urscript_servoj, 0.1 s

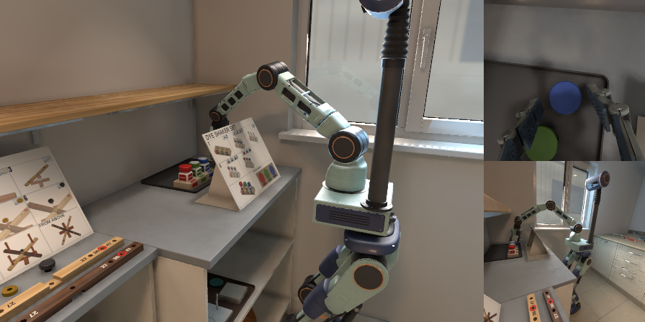R joints 10 49 -13 76 -18 39 63, 650 -305 47, 17 -42 -89, -92 -38 0, 69. Torso joints 341. Base. Camera -112 1197 534, 38 -88 -28, -92 -40 1
servoj([0.1826, 0.8634, -0.2190, 1.3218, -0.3152, 0.6809, 1.0943])
rq_move(128)
set_torso([0.341])
set_base([0.000, 0.000, 0.0000])

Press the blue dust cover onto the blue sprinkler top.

servoj([0.1948, 0.8981, -0.2179, 1.2982, -0.3120, 0.6654, 1.0907])
